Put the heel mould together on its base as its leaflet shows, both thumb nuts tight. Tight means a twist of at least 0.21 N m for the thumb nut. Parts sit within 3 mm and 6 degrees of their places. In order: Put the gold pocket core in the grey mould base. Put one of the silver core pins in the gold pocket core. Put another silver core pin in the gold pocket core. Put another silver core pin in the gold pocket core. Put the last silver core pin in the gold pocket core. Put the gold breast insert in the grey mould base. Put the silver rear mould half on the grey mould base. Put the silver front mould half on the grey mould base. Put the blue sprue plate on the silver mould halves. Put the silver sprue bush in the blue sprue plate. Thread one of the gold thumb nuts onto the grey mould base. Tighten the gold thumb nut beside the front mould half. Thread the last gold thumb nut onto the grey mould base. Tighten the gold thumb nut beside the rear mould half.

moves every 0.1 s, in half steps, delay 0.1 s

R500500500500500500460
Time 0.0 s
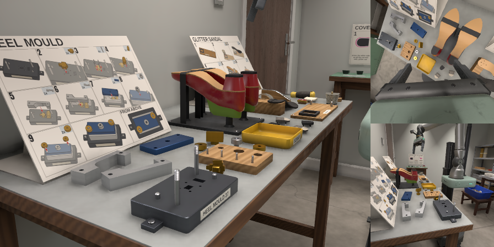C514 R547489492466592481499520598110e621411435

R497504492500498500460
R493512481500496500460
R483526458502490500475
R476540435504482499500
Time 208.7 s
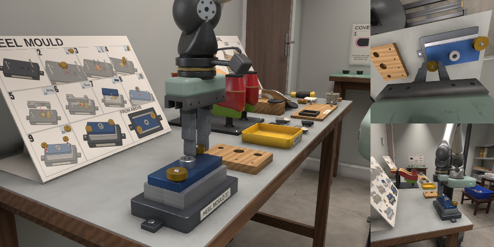C514 R505552390500600500430500428027e568432414

R498500502500528500500
R500500500500500500500
hold
hold
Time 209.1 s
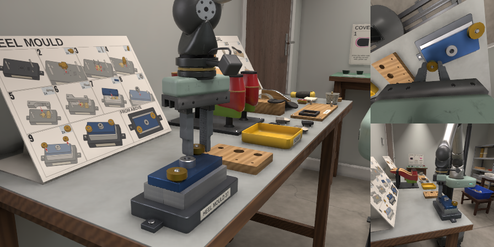C514 R505552390500600499422499437027e568432414

R500500500
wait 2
R500500500500506500500
R500500500500516500500
R500500500500520500500
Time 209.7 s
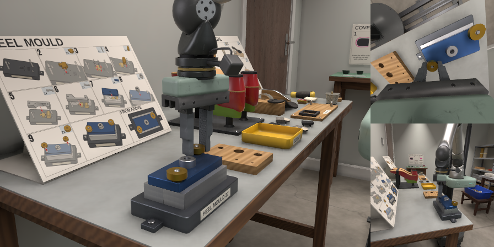C514 R505552390500600499421500439027e568432414

hold
hold
R500500500500516500500
R500500500500524500500
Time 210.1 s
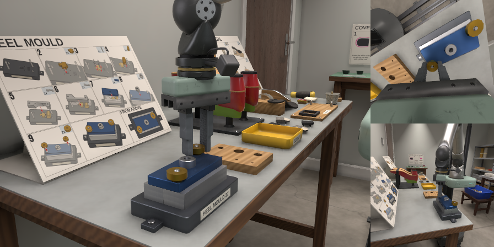C514 R505552390500600500417500445027e568432413

R500500500500518500500
hold
hold
R500500500500506500517
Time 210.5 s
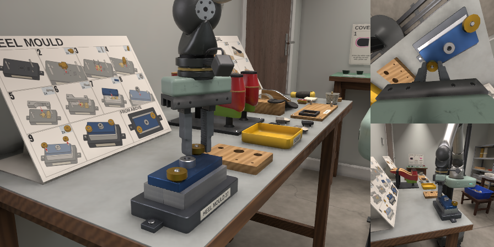C514 R505552390500600500412500452027e568432412

hold
hold
hold
R500500500500500500500
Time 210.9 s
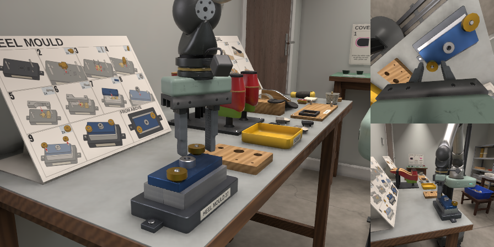C514 R505552390500600500411500454044e568432412

hold
hold
R500490500
R500478500498502500500
R500456500496508499500
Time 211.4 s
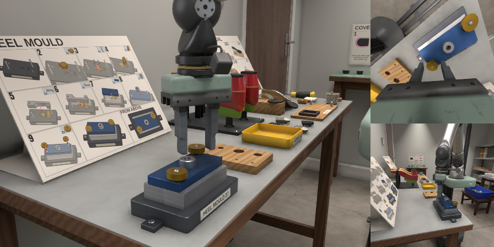C514 R505549390500600499411499455044e570431412

R500438500491518495500
R502430498483536493500
R502430498472552492500
R500432500469558493500
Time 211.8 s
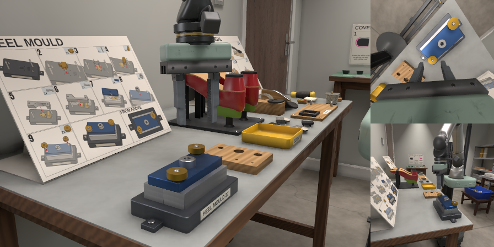C514 R506535390502599486402499479044e576425418

R499436504469556497500
R497440507474548500500
R497444509478538501500
R499458506486526500500
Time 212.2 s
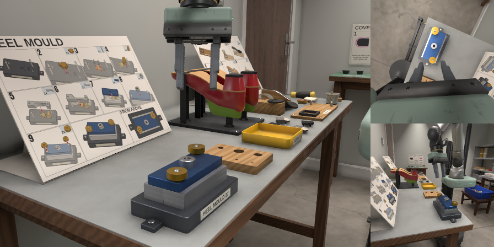C514 R505521391494594466401500516044e585420423

R499474504492514501500
R498488500
hold
R500500500
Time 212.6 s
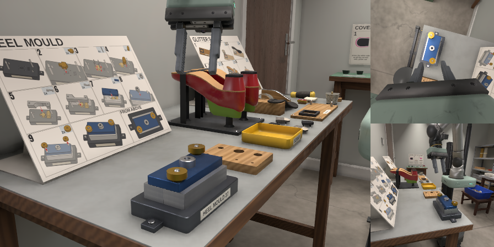C514 R505518392491593463403500523044e588418424

hold
hold
hold
hold
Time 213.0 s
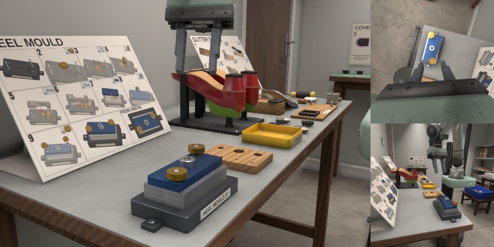C514 R505518392491593463403500522044e588418424

hold
hold
hold
hold
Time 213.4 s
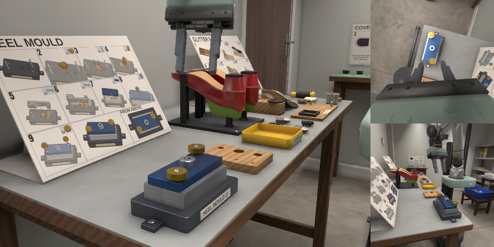C514 R505518392491593463403500522044e588418424

done
